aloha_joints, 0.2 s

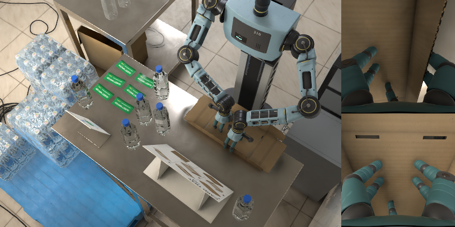R joints 58 4 -90 77 58 -82 -103, 400 59 17, 0 0 -100, -100 1 0, 56, tips 18 -36 131, 19 37 131, -19 37 131, -19 -37 131. L joints 69 42 -98 98 -117 67 61, 466 165 29, 13 0 -99, 99 -3 13, 75, tips 19 46 131, 19 -46 131, -19 -46 131, -19 46 131. Torso joints 817. Base. Camera 1236 439 1840, -35 -31 -88, -59 81 -5
[1.196, 0.733, -1.719, 1.712, -2.043, 1.166, 1.072, 0.67, 0.019, 0.046, 0.131, 0.019, -0.046, 0.131, -0.019, -0.046, 0.131, -0.019, 0.046, 0.131, 1.004, 0.063, -1.566, 1.349, 1.017, -1.424, -1.802, 0.50, 0.018, -0.036, 0.131, 0.019, 0.037, 0.131, -0.019, 0.037, 0.131, -0.019, -0.037, 0.131, 0.817, 0.000, 0.000, 0.000]

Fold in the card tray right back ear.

[1.181, 0.733, -1.730, 1.708, -2.064, 1.143, 1.082, 0.67, 0.019, 0.045, 0.131, 0.019, -0.046, 0.131, -0.019, -0.046, 0.131, -0.019, 0.045, 0.131, 0.992, 0.061, -1.576, 1.331, 1.011, -1.405, -1.810, 0.52, 0.018, -0.037, 0.132, 0.019, 0.036, 0.132, -0.019, 0.038, 0.131, -0.019, -0.034, 0.132, 0.816, 0.000, 0.000, 0.000]
